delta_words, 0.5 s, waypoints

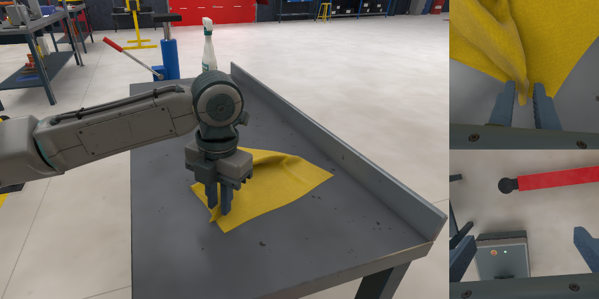R 425 175 -176, 0 100 0, 29 0 -96, 110. L -15 351 381, 0 100 0, 82 0 -57, 20. Camera 1260, -1 52 86, 100 1 0

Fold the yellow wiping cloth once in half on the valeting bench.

R right 0 tipaway 0 L right 3 up 36 away 64 cw 5 open 5
